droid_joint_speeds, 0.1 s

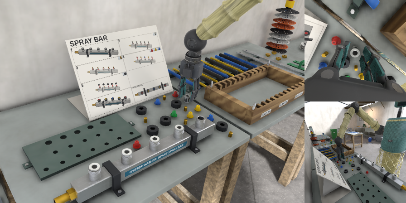R joints 133 24 6 96 -32 -41 92, 776 -377 41, -1 0 -100, -99 -16 1, 40. Torso joints 634. Base. Camera 273 530 613, 52 -68 -52, -77 -63 6

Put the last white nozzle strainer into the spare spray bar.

[0.00, 0.00, 0.00, 0.00, 0.00, 0.00, 0.00, 0.84, 0.000, 0.000, 0.000, 0.00]
